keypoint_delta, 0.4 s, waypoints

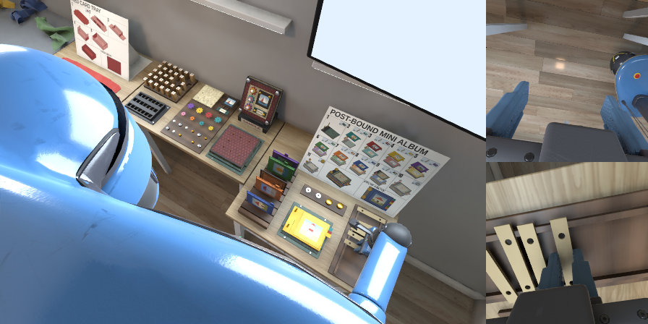R 429 910 130, -1 100 0, -52 -1 -85, 17. L -467 738 502, 0 100 0, 84 0 -54, 94. Base. Camera 938, 0 88 47, 100 0 0

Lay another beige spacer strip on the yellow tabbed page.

R490479504491501486511501514 B500500500
